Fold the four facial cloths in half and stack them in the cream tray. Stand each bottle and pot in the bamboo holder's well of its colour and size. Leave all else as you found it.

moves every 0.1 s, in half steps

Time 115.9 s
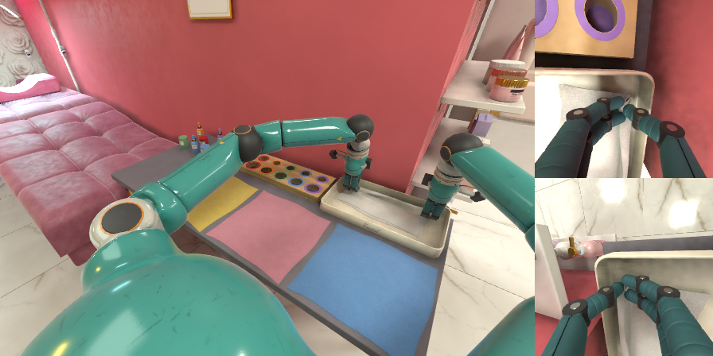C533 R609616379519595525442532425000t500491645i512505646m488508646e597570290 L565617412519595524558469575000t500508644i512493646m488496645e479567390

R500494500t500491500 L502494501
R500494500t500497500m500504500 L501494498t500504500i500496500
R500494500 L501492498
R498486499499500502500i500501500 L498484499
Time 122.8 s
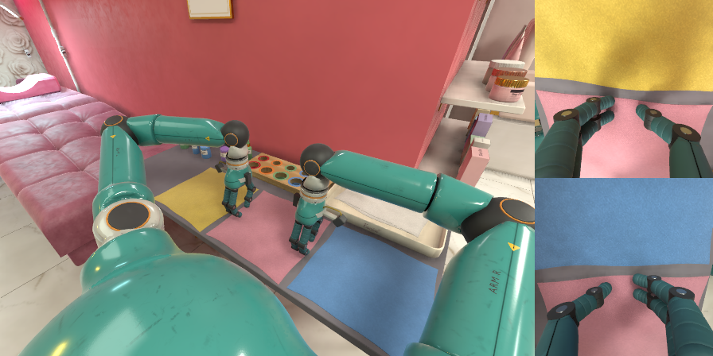C533 R518619355497600498439497421028t500475646i512520646m488520646e580566312 L473620389498600497561503579028t500525646i512480647m488480647e399561397

R494504493i500495500m500495500 L494504493497500503500t500500499i500506500m500506500
R492504492t500501500i500495500m500495500 L494504493t500499500i500506500m500506500
R494504493497500503500i500495500m500495500 L494504493497502503500t500499500i500506500m500506500
R494506493t500502499i500495500m500495500 L494504493t500499500i500506500m500506500
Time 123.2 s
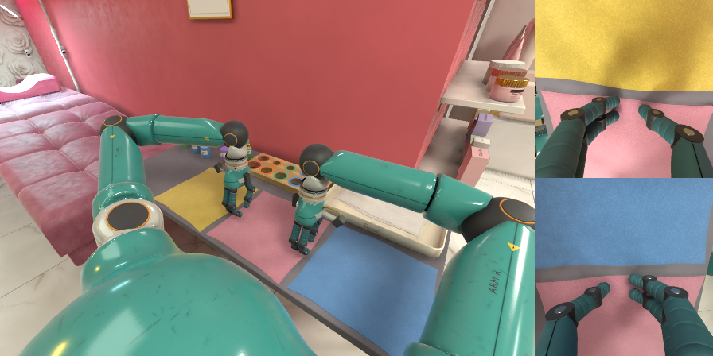C533 R517619354497600498439496421025t500472646i512514647m488514647e580566312 L472619388498600496561504579025t500529646i512486647m488486647e399561397

R494506493495500502500i500495500m500495500 L495504491497500503500t500499500i500506500m500506500
R492506492t500502499i500495500m500495500 L495504491496500505500i500506500m500506500
R493506490t500502500i500495500m500495500 L494506493t500499499i500506499m500506499
R493506490t500501500i500495500m500495500 L492506492t500498499i500506499m500506499
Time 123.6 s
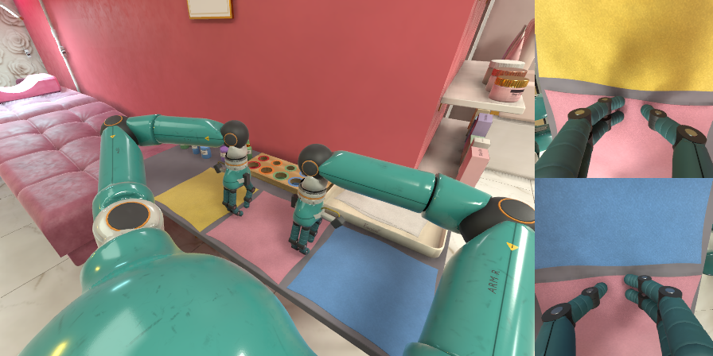C533 R517619353496600497438495421023t500468646i512508647m488508647e580566313 L471619387497600495561506579021t500533646i512494647m488494647e399561397

Ri500495500m500495500 L493506490497500503500t500498500i500506500m500506500
R495506491t500502499i500495500m500495500 L493506490t500499500i500505500m500505500
R495508491t500502499i500495500m500494500 Lt500492498i500503498m500503498
Rt500507499i500498499m500498499 L494506493t500498499i500501499m500501499
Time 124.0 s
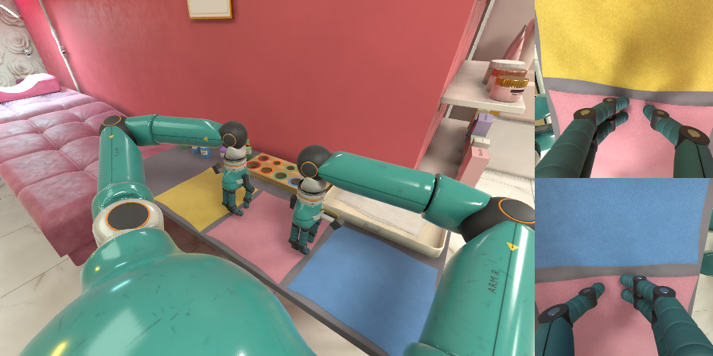C533 R516619352496600497439495421021t500464646i512502647m488502647e580566313 L471619386496600495561506579017t500534645i512500646m488500646e398561396

Rt500514497i500495496m500495496 Lt500492498i500504498m500504498
R497506497t500504499i500497499m500497499 Lt500487497i500508497m500508497
Rt500508498i500494498m500494498 Lt500483496i500510495m500510495
Rt500501500i500503501m500503501 Lt500486497m500508496
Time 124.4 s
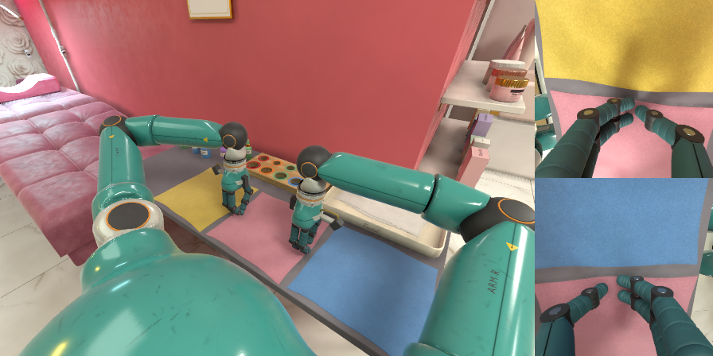C533 R516619352496600496439495421012t500470645i512498645m488498645e580566313 L470620385496600494561507579001t500524643i512506643m488506643e398561396

Rt500508499i500500499m500499499 Lt500500503i500494504m500494504
Rt500513498i500496498m500496498 Lt500502503
Rt500516496i500492496m500492496 Lt500501503
Rt500512497i500493497m500493497 Lt500499502
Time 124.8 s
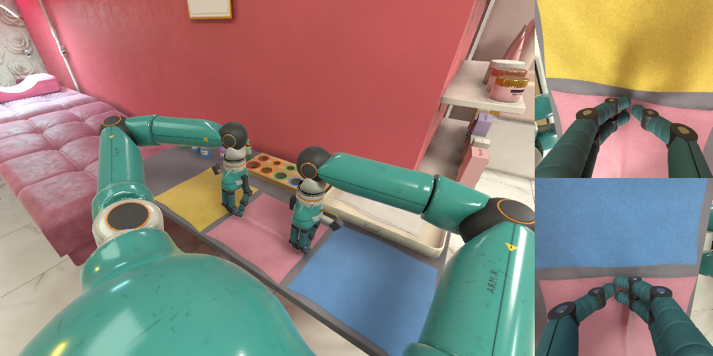C533 R516620352496600496439494421000t500480643i512495643m488495643e580566313 L470620385495600494561508579001t500519644i512501646m488502646e398561396

Rt500508498i500494498m500494498 Lt500498501
Rm500496499 L500504500t500497501
R500500500t500506499 Lt500496501
Rt500506498 Lt500496500
R500498500 L499500497t500499500
Rt500506498 L499494497t500496498i500502498m500502498
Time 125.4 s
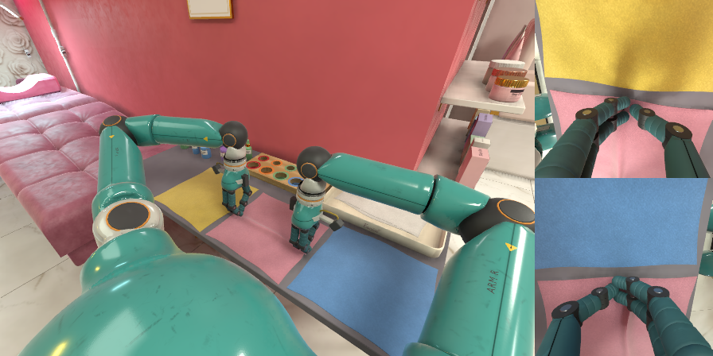C533 R516620352496600495439494421000t500485643i512493643m488493643e580567313 L470619386496600494561507579000t500517646i512501647m488501647e398561396

R500494500503500499500 L500486500t500500499i500495500m500495500
R500492500t500506498 L501482503t500509500i500480501m500480501
R500490500503500499500t500497503i500507504m500507504 L505484504t500515501i500473501m500473501
R500490500t500500503i500521504m500521504 L508488508t500513501i500478500
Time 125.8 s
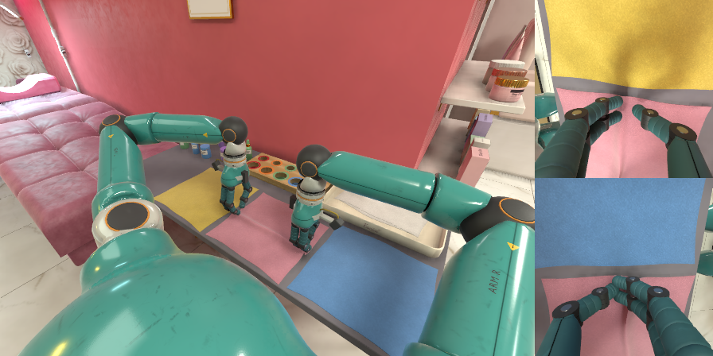C533 R515619352496600496439495421000t500485643i512493643m488493643e580566312 L470616386495600494561508579012t500520645i512491647m488491647e399561396

R500490500503500499500t500492502i500524502m500524502 L509492509i500485500m500485500
R500490500503500497500t500486501i500524501m500524501 L508494508497500501500t500503500
R500490500i500521500m500521500 L504498506
R498490499501500498500i500514501 L504500506
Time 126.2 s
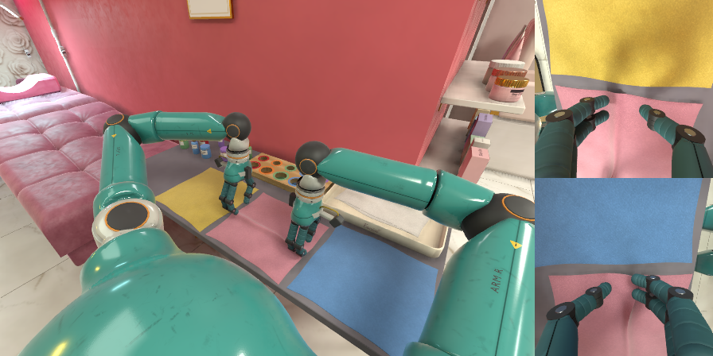C533 R516616352498600499439498421032t500472646i512521646m488521646e580564312 L472615387495600493561509579041t500530646i512472647m488472647e401561397

R499490497503500499500m500508500 L504502506499500502500
R497492497503500497500 L504504506
R497492497 L503506503497500501500
R497494497501500498500 L502508501497500501500
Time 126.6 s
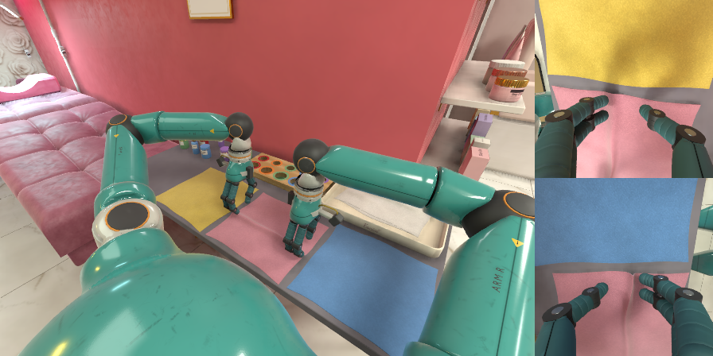C533 R515614351499600500438500421042t500470646i512529647m488529646e579562312 L473615388494599492561510579042t500530646i512471647m488471647e402561398

R497496497 L500510500
R496498498 L499510497
L497510497
L497510497
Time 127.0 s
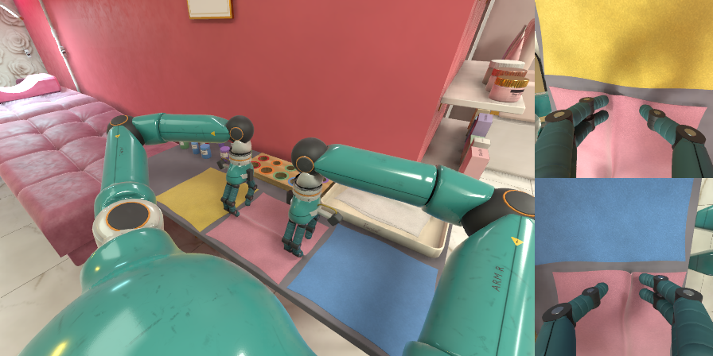C533 R514613351500600501438500421042t500470646i512529647m488529646e579562313 L473617388494599491561511579042t500530646i512471647m488471647e402562398

L496510498
L498510499
hold
hold
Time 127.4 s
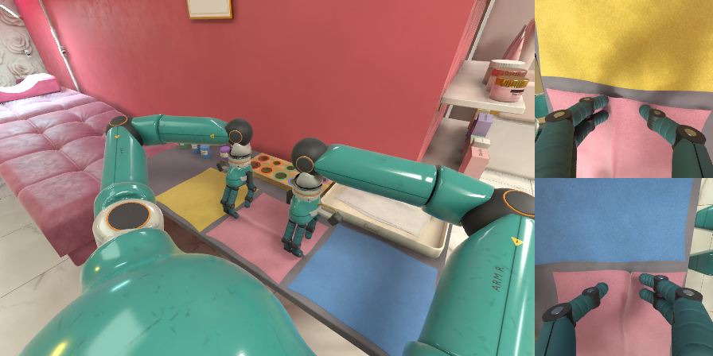C533 R514613351500600501439500421042t500470646i512529647m488529646e579562313 L472619388494599491561511579041t500530645i512471647m488471647e401562398

L499504497
L496504494
L493504490
L491504490
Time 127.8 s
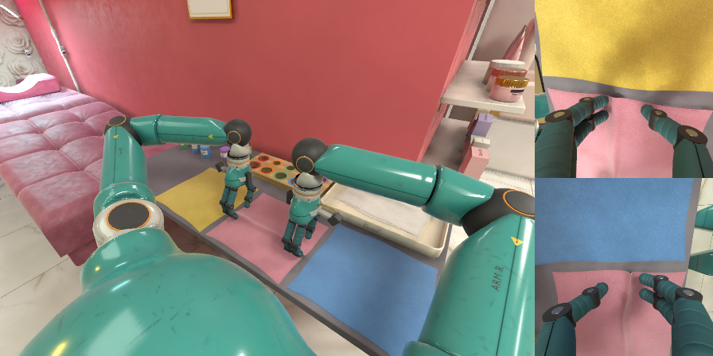C533 R514614351499600501439500421042t500470646i512529647m488529646e579562313 L472619387494600492561510579044t500533646i512471647m488471647e401562398

L492504488
L490504487t500497500
L490504489t500496500
L491504490
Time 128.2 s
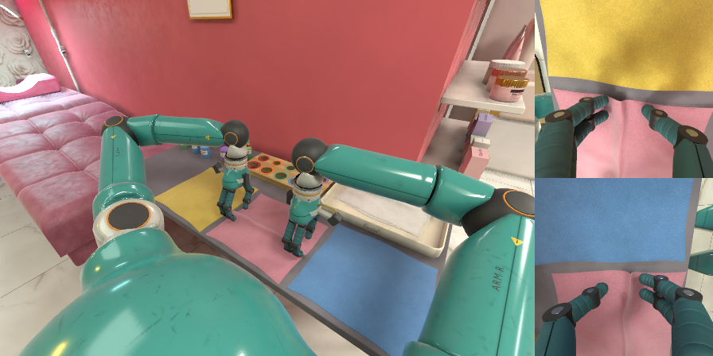C533 R514614351499600501439500421042t500470646i512529647m488529646e579562312 L471619385494600492561510579045t500533646i512471647m488471647e399562397

Lt500494499
L496504494
Lt500494499
hold
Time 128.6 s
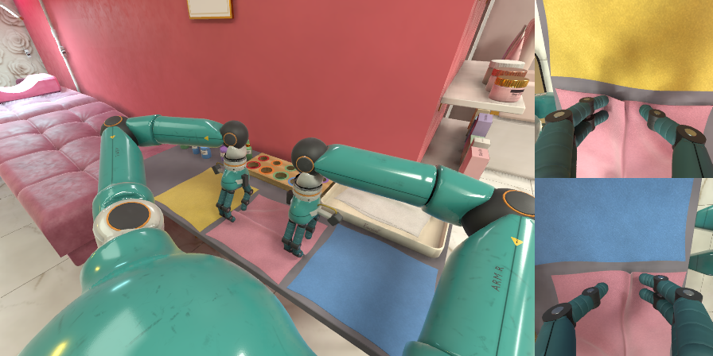C533 R514614351499600501439500421042t500470646i512529647m488529646e579562312 L470619384494599492561510579042t500530645i512471647m488471647e399562397

hold
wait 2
Lt500498500
R502502501
R503508503499500502500
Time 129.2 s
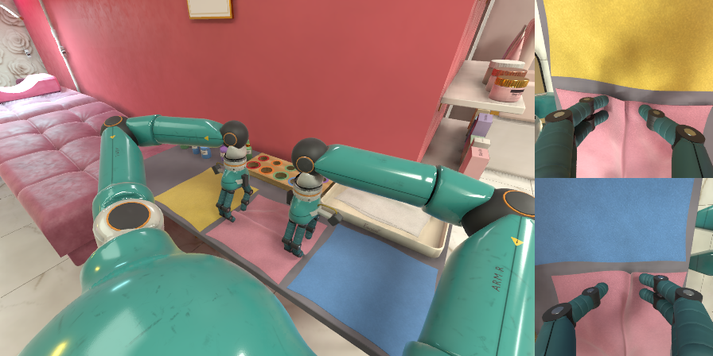C533 R515614351500600501439500421042t500470646i512529647m488529646e579562312 L470619384494599492561510579041t500529645i512471647m488471647e399562397

R504514506497500503500e504506500 L498502499t500499500
R504518506497500503500e503506499
R504516506497500503500
R504516506
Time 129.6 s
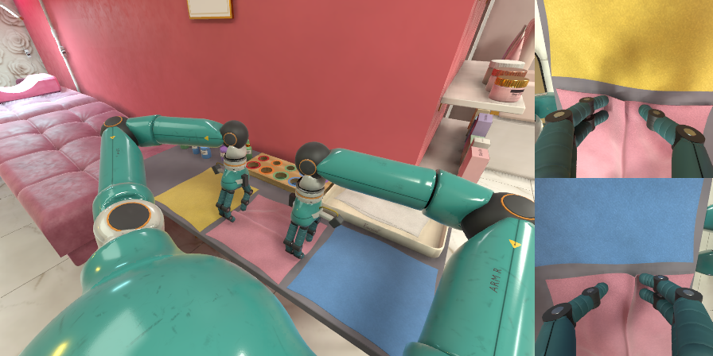C533 R516617352497600498439497421042t500470646i512529647m488529646e579564312 L470619384494599491561510579041t500529645i512471647m488471647e399562397

R503514503
R501512503
R498508499t500506500i500495500m500495500 L498502499500500500500t500495500i500505500m500506500
R497504497 L500504500503500499500
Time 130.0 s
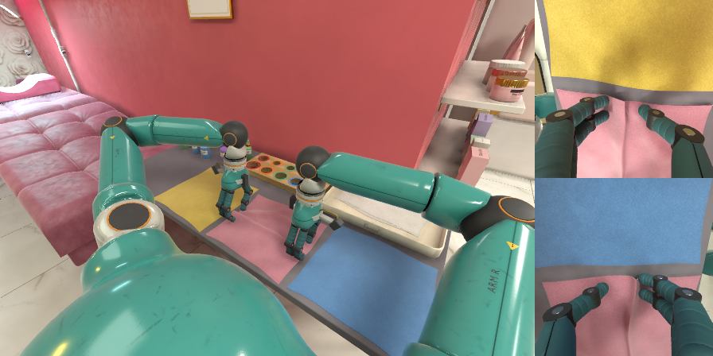C533 R516619353497600498439497421041t500470646i512528647m488528646e580565313 L470619384494599492561510579039t500529646i512472647m488472647e399562397

R496502494i500494500 L500504500503500497500t500495500i500506500m500506500
R494502493497500501500t500500499i500494500m500495500 L501504503503500497500t500495500i500506500m500506500
R494502493i500494500 L499504502503500497500t500494500i500506500m500506500
R496504494i500494499m500495500 L498504499503500499500t500494500i500506500m500506500
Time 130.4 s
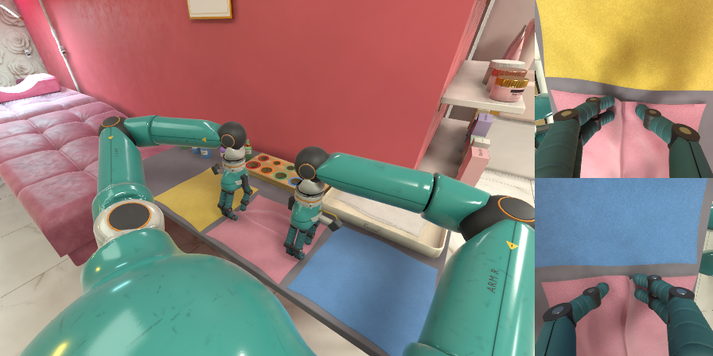C533 R515619352497600498438496421033t500470646i512520647m488521646e579565313 L470619385497600495561505579026t500524646i512480647m488481647e398562396

R496502494497498501500i500494500m500495500 L497504497t500494500i500506500m500506500
R496502494t500501500i500495500 L496504494t500499500i500506500m500506500
R495502496497500501500t500501500i500495500m500495500 L494504493t500499499i500506500m500506500
R495502496t500501500i500495500m500495500 L494504493i500506500m500506500
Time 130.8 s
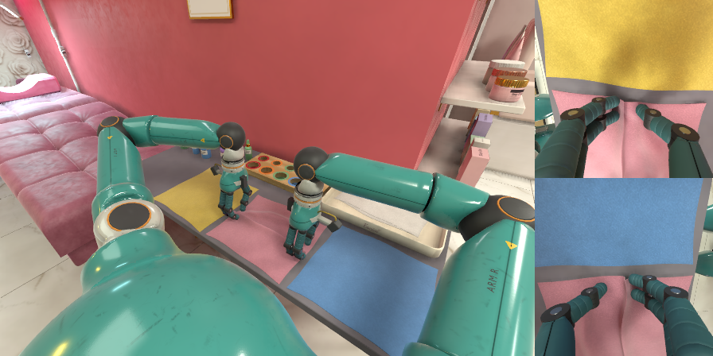C533 R514619351497600497439496421030t500468646i512514647m488516646e579565313 L470619384497600496561505579021t500525646i512487647m488488647e397562396

R496502494497500503500t500501500i500495500m500495500 L494504493i500506500m500506500
R496504494t500501500i500495500m500495500 L494504493497500503500t500498499i500506499m500506499
R496504494t500501500i500495500m500495500 L494504493i500506499m500506499
R494504493t500501500i500494500m500495500 L496504494497500503500t500498500i500506500m500506500
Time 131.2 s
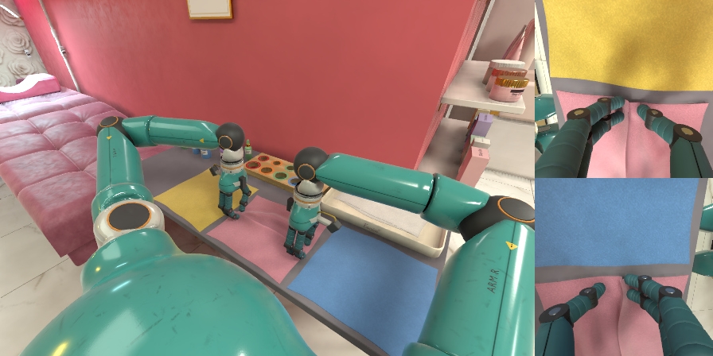C533 R514619350496600496439495421027t500465646i512508647m488510647e579566313 L469619383496600495561506579016t500527646i512494646m488494647e397562396

R494504493t500501500i500494500m500495500 L494504493t500499500m500505500
R494504493t500501500i500494500m500495500 L494504493i500505500m500505500
R494504493t500501499i500495499m500495500 L494504493t500492498i500503498m500503498
R494506493t500501499m500495500 L494506493t500483495i500508495m500508495
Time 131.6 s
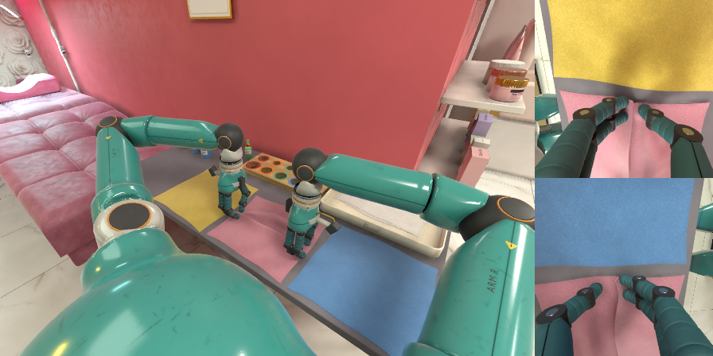C533 R513619349496600496439495421025t500461646i512502647m488505647e579565313 L468619382496600495561506579009t500526646i512499646m488500646e397562395

R494506493t500501500i500498500m500495500 L494506493t500475491i500513492m500513492
R495504491t500509499i500495498m500496498 L496502494497500501500t500479492i500512494m500512494
R494504493t500519496i500489494m500491494 L497502497
Rt500526494i500485492m500487492 L498502499m500511494
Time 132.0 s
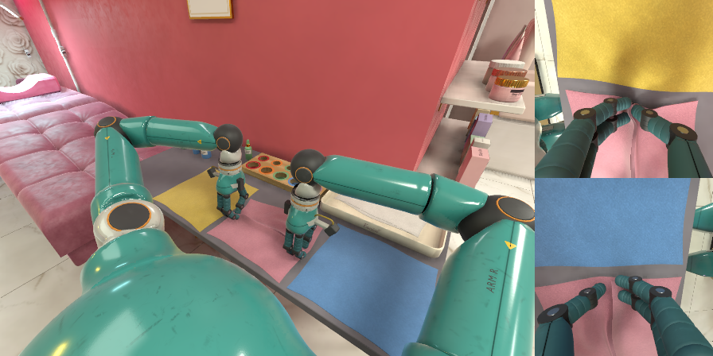C533 R512620348496600496439494421007t500471644i512494643m488497643e579566313 L468620381496600494561507579000t500519644i512502644m488503644e396562395

Rt500521495m500488494 Lt500483493i500512494m500512494
Rt500514496m500490496
hold
Rt500513496
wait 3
R504496502t500511496i500494496m500494497 L500496500500500500500t500485494i500510495m500510495
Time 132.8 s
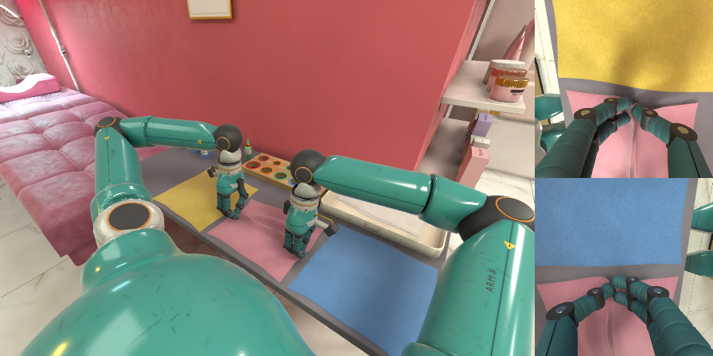C533 R512619348495600496439494421000t500478643i512492643m488492642e579566313 L468620381496600494561507579000t500519644i512502644m488503644e396562395

R504488502503500499500t500509497i500495497m500495498 L502488501503500499500t500486495i500509496m500509496
R504478502503500497500t500508498i500496498m500496499 L501478503503500497500t500487496i500508497m500508496
R502470501504500495500t500507498 L501470503504500495500t500488496
R501462503507502494500i500497498m500498499 L501462503506500496500m500508496
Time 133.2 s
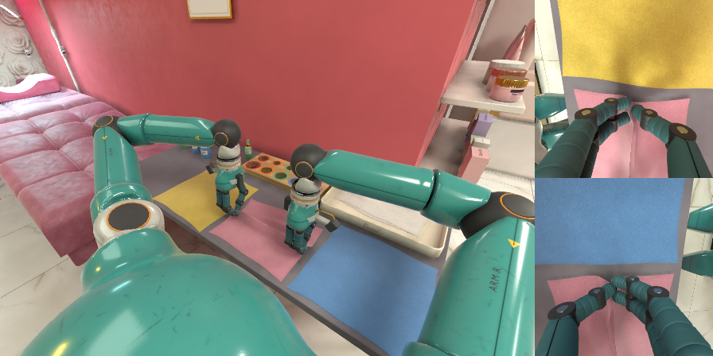C533 R512615348497600498439496421000t500480643i512493643m488491642e579563313 L468615382498600496561505579000t500519645i512502645m488503645e395560394

R503456503507500494500t500505498i500497498m500499499 L503454503506500496500
R505450502507500494500t500504499e494460493 L503448503507500494500e495482491
R503444503510500493500 L502444505510500493500
R503440503510500493500 L503438503510500493500t500489496i500507497
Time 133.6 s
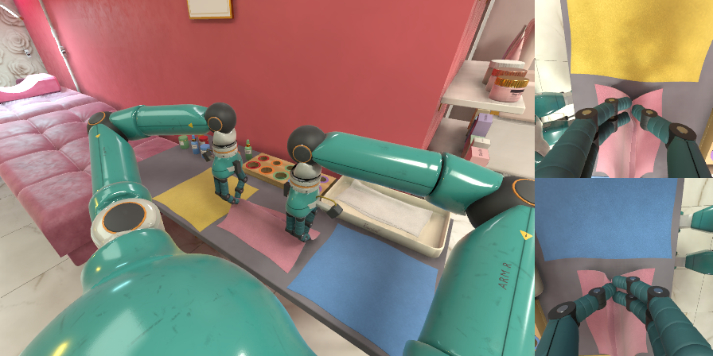C533 R513606349501600503439503421000t500481643i512493643m488491642e577555311 L468606383501600501561499579000t500519645i512502645m488503645e394557393

R505440504510500493500i500497499 L503438503510500493500m500507497
R507438503510500493500 L507438503508500492500
R513440501509500491500 L510440502508500492500
R522446499509500491500 L521446498510500493500
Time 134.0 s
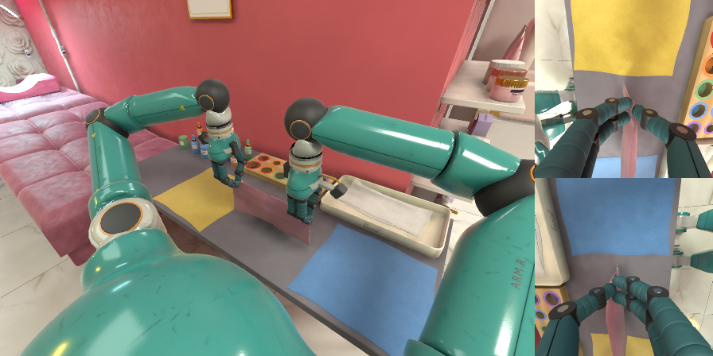C533 R515591350507599511440513421000t500481643i512493644m488491642e576547309 L470591383507599508561489578000t500519645i512503645m488503645e395555393

R532452497510502493500e511468470 L532450497510500493500
R545464492510502493500 L543462493510500493500
R553474489510500491500 L551472488510500491500e551480514
R558486488510500491500 L557486486510500491500e555482514
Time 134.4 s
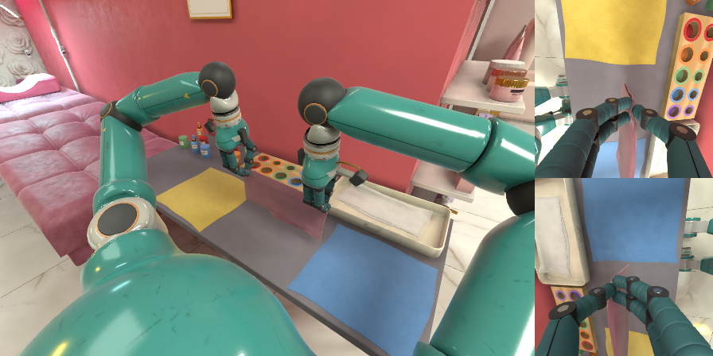C533 R524583349513598518440522423000t500481643i512493644m488491642e580543302 L479582382513598516560480577000t500519645i512503645m488503645e405551396

R558494487508500492500 L559494485510498493500e558482512
R559498485504500495500 L559498485507500494500e562488512
R561500485503500497500 L559500485e565490511
R560500487 L561502485501500498500
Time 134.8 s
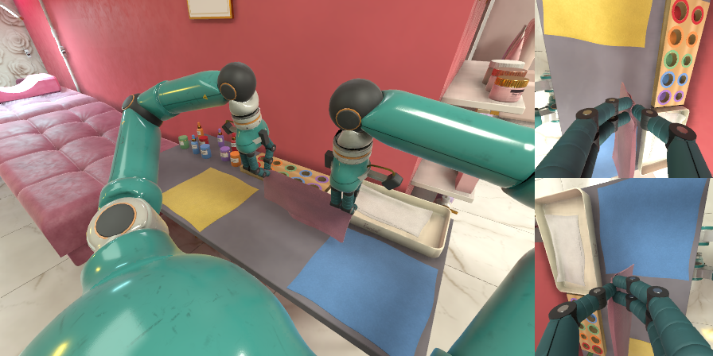C533 R535582346516596522441527424000t500481643i512493644m488491642e588544292 L490581379516596521559473576000t500519645i512503645m488503645e419548399

R558502487 L561502485
R558502487e527500444 L559502485
R560500487e523492438 L559500485
R558500487m500499500 L559500485
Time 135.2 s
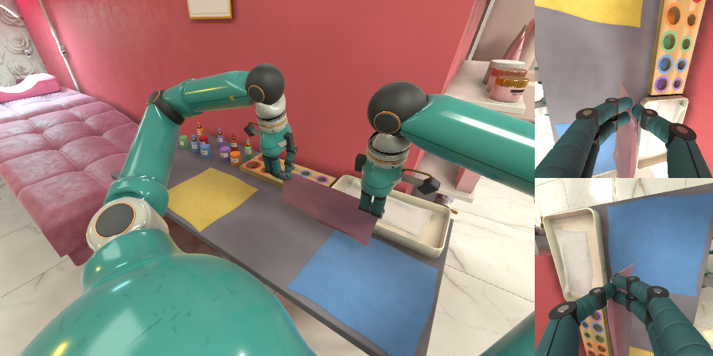C533 R550582343516596523441528424000t500481643i512493644m488491642e594545281 L505582376516596521559473576000t500519645i512503645m488503645e433546399

R558500487 L561500485
R560500487 L558502487
R558500487m500499499 L557500486t500489496
R551500488 L552500486
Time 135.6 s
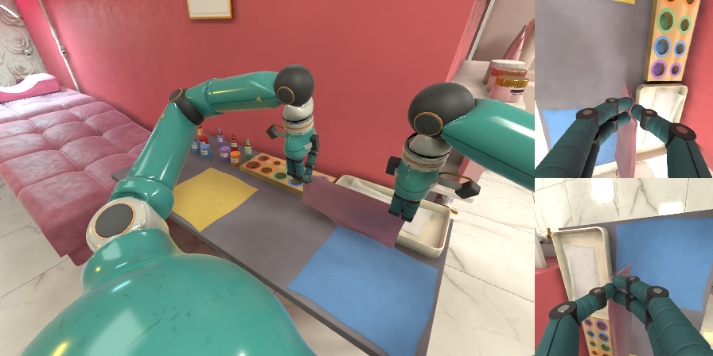C533 R563582340516596523441528424000t500481643i512493644m488491643e598548271 L518582372516596521559473576000t500519645i512503645m488503645e447546398

R546500490 L547500488e541490486
R539500491 L539500491
R532500492 L532500492
R524500495 L524500495
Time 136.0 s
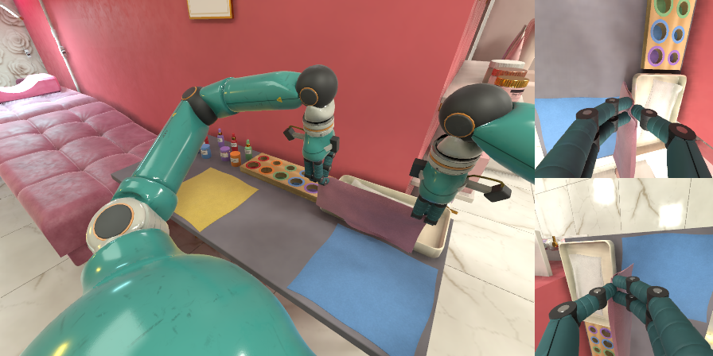C533 R571582338516596523441528424000t500482643i512493644m488491642e600551265 L527582370516596521559473576000t500519645i512503645m488503645e455544395

R517502497 L517500497
R510500498e500496489
L503500499
hold
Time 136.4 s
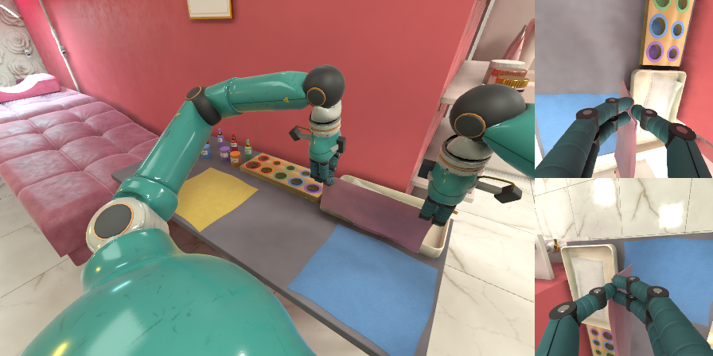C533 R574582337516596523441528424000t500482643i512493644m488491642e600550263 L529582370517596521559473576000t500519645i512503645m488503645e457544394

hold
hold
hold
hold
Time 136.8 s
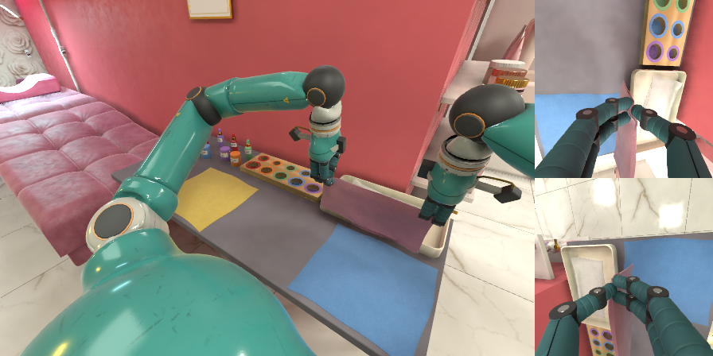C533 R574582337516596523441528424000t500482643i512493644m488491642e600550263 L529582370517596521559473576000t500519645i512503645m488503645e457544394

hold
hold
hold
hold
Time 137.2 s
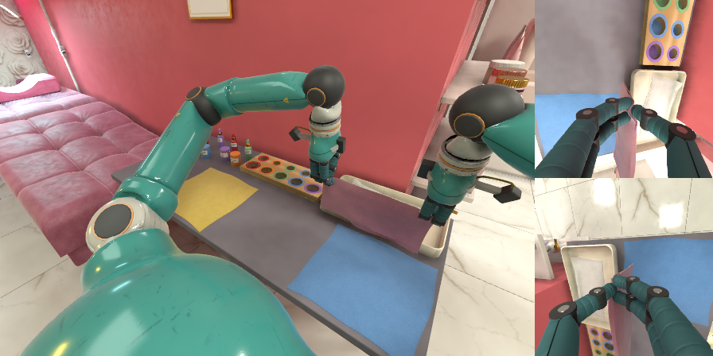C533 R574582337516596523441528424000t500482643i512493644m488491642e600551263 L529582370517596521559473576000t500519645i512503645m488503645e457544394

R505506504 L503506503
R508512508 L507512510
R511520514 L511520516
R514522517 L514524517
